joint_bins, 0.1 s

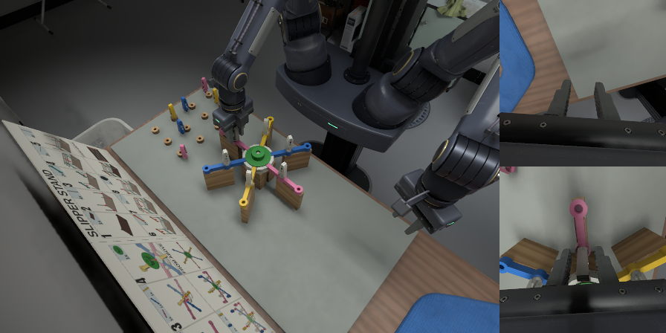R joints -49 48 -47 105 19 44 88, 443 -112 138, 0 0 -100, -100 1 0, 32. L joints 15 14 -6 105 -21 56 -34, 395 379 209, 0 0 -100, -40 -92 0, 32. Torso joints 535. Base. Camera 814 332 817, -39 -41 -83, -70 71 -2

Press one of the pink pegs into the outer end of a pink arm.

127 127 128 128 128 129 128 74 128 128 128 128 128 128 128 75 128 128 128 128
